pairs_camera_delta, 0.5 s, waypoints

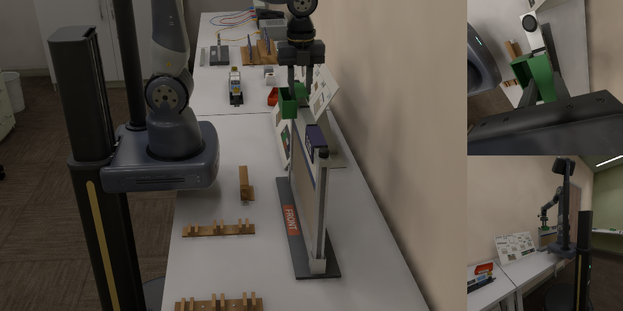R 168 -167 1237, 5 87 49, 100 -6 1, 31. Base. Camera 801, -4 -87 -49

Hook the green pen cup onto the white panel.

position x=+5 y=+17 z=+10 rotation rx=+0.0 ry=-0.1 rz=-0.2 grip=-2 | base forward=+0 left=+0 turn_left=+0.0
